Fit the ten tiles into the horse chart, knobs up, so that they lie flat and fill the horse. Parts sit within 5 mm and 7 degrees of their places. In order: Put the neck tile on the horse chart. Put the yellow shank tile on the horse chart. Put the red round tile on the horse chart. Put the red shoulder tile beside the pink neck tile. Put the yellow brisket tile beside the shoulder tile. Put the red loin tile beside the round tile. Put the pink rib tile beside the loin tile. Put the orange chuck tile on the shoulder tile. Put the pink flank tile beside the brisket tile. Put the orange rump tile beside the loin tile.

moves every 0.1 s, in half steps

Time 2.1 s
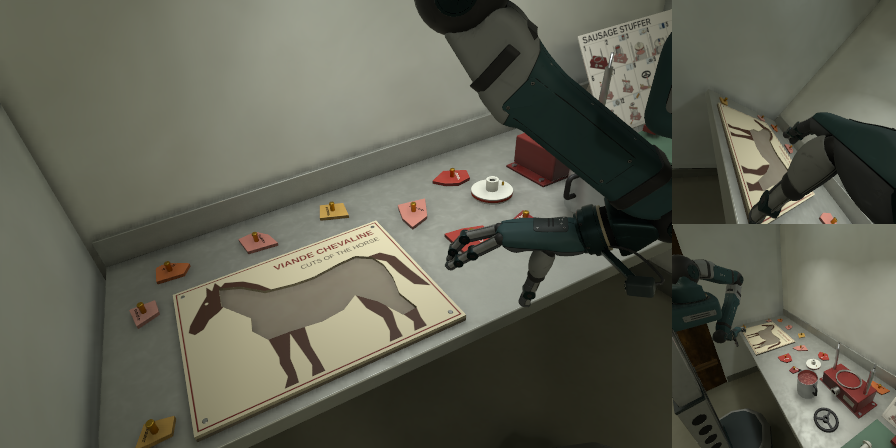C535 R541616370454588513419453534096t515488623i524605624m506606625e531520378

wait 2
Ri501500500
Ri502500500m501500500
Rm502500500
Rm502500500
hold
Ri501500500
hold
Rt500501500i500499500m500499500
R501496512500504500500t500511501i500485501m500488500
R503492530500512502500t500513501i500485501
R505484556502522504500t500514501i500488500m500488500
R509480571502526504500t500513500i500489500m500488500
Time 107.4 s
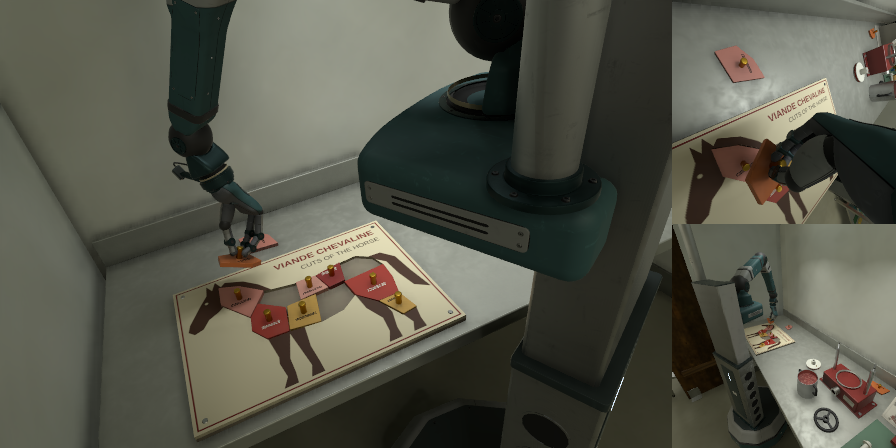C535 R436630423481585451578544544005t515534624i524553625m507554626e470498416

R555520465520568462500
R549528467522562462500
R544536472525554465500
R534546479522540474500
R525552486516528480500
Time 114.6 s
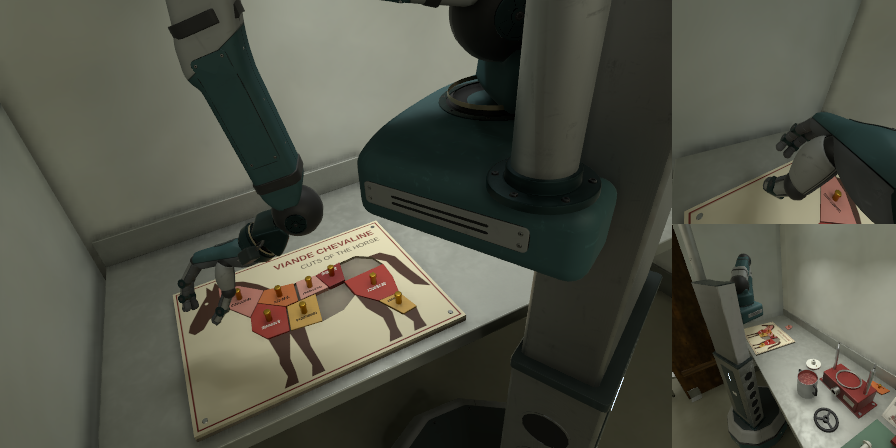C535 R428623377459584464414478546040t515519625i524574625m506574625e463500385

R482492454549462548500
R484492455549466546500
R486494457545472546500
R488496463538478541500
R489498469531484533500
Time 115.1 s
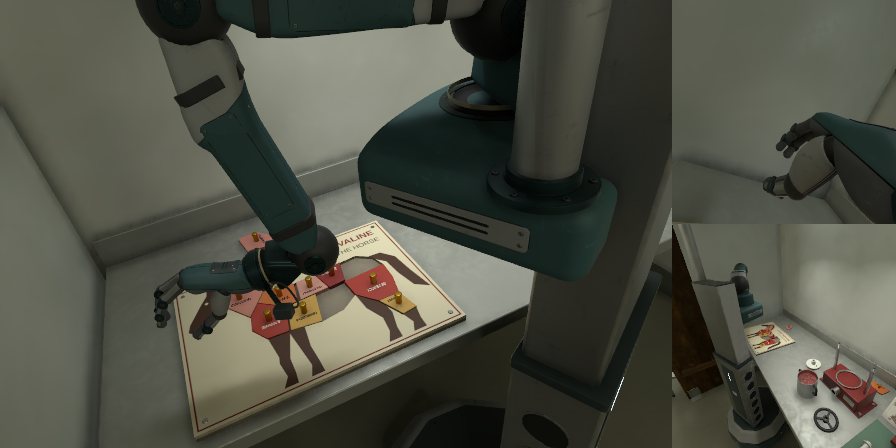C535 R424621367435574483425434504040t515519625i524574625m506574625e460515376

R492498479522490524500
R496500484516494517500
R497500492509496511500
R498500496
R500500498
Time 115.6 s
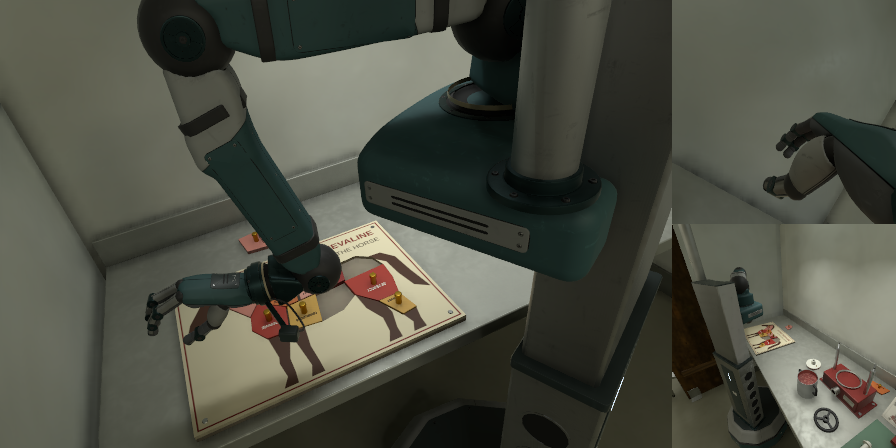C535 R422620364425566489435425490040t515519625i524574625m506574625e460520373

hold
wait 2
B498500498
B490500489
B480500475
R502498500 B468501457
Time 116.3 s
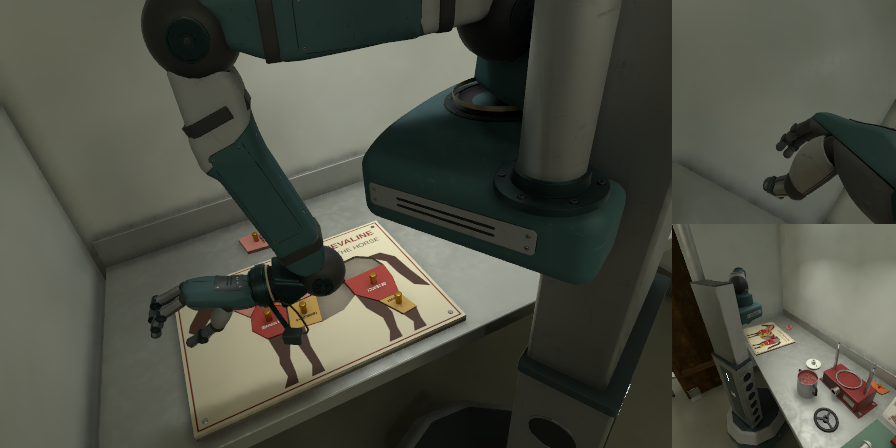C535 R424620363425566490435425491040t515519625i524574625m506574625e463520372

R502498502 B459503441
B450504429
R502498502500500500500 B443505423
B436506418
B433507415
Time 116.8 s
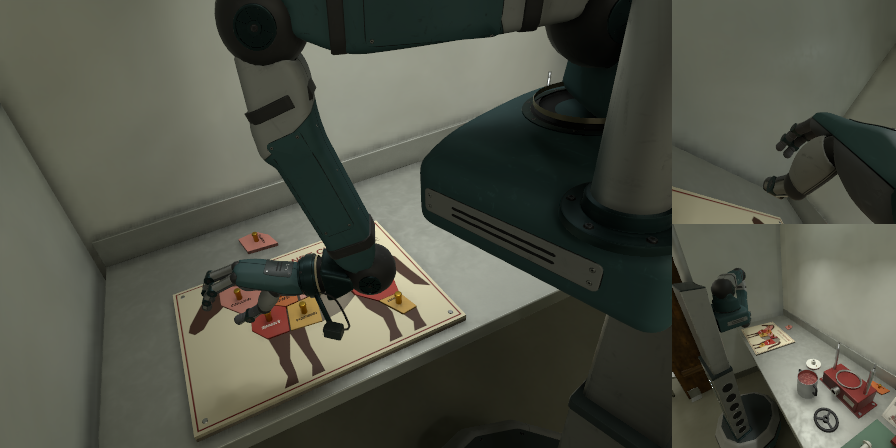C535 R443620374425566507434425506040t515519625i524574625m506574625e482520374

B431508413
B431508416
B432507421
R500500500 B436506428
B442506434
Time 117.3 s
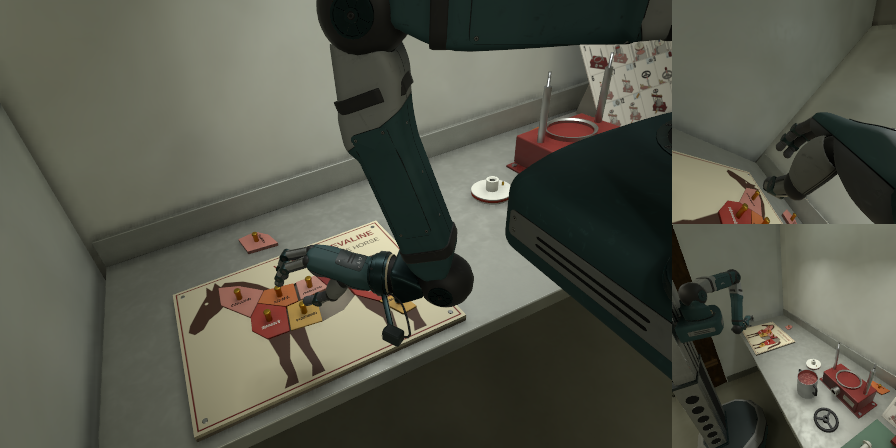C535 R471620380430566529439425525040t515519625i524574625m506574625e508520369

R498502502 B449505443
B458504455
B468503467
R500500500 B479503479
B490502492
